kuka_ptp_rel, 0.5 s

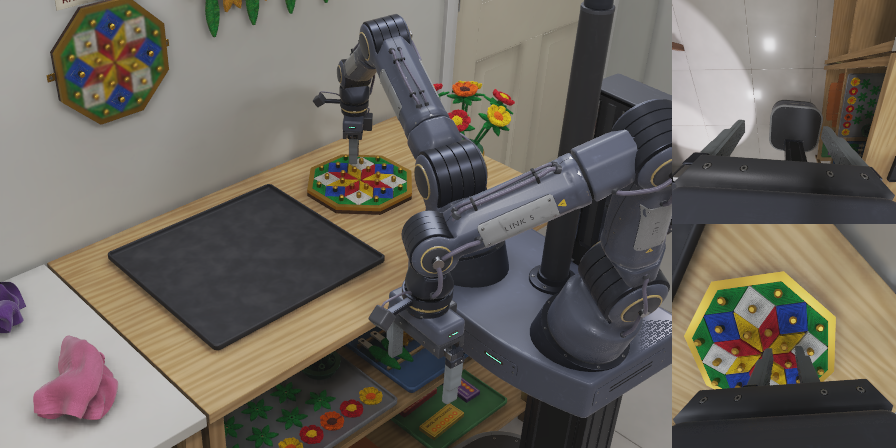R joints 108 45 -2 62 9 54 -72, -115 -731 67, 0 0 -100, -66 -75 0, 31. L joints -16 20 3 102 -22 66 29, 422 140 280, 0 0 -100, 0 -100 0, 110. Torso joints 532. Base. Camera 1109 868 1189, -49 -67 -55, -81 59 0

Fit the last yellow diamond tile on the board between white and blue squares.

R: PTP_REL {A1 0.80, A2 -11.02, A3 -0.60, A4 2.86, A5 -0.16, A6 8.28, A7 -0.22}
L: PTP_REL {A1 -0.05, A2 0.01, A3 0.01, A4 -0.02, A5 -0.01, A6 0.03, A7 0.06}
